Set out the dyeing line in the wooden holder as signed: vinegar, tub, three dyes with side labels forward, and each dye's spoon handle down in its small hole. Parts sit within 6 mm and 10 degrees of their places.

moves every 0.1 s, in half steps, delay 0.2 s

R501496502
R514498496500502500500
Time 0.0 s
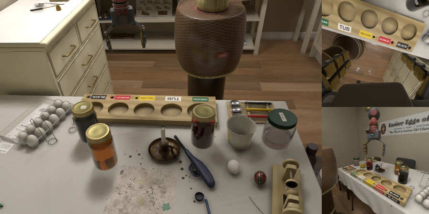C539 R455635526500600499402500481132e512487564

R531500487500506500500
R557504471500510500500
R579506460500512500500
R593508452500514500500
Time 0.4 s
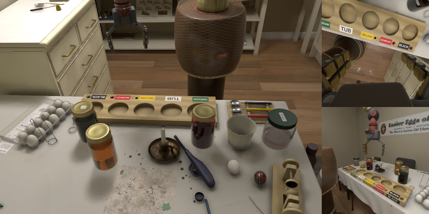C539 R460635523500600500401500484132e515486562

R598508450498514501500
R599510447498516501500
R599510447499516498500
R599510447499516498500
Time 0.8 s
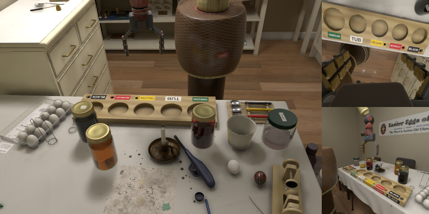C539 R479638512498600500400498495132e524485557

R599508447499516498500
R601510446497516499500
R601508446497516499500
R601510446499516498500
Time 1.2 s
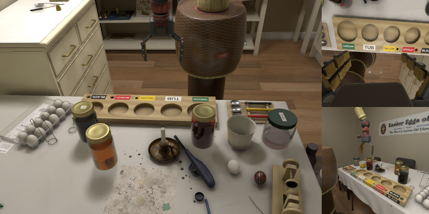C539 R499640501498600500400498506132e532486551

R599510447499516498500
R599510447498516496500
R601510446497516497500
R601510446497516499500
